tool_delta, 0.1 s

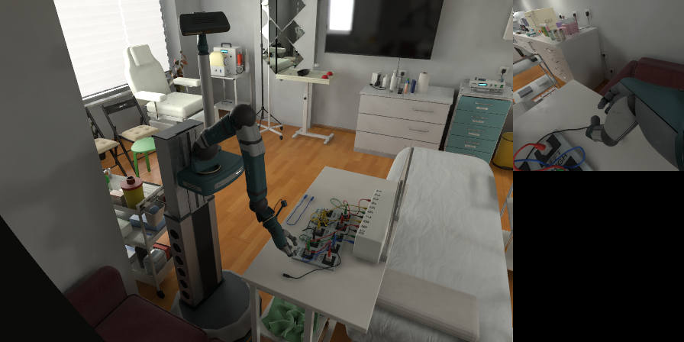R 137 926 994, 72 69 6, -10 19 -98, 9, tips 18 30 106, 17 64 108, 6 44 74. Base. Camera 1915, -1 49 87, 100 3 0

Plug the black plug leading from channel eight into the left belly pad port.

R452528471488491486501t500499500i500500500m500500500 B500500500
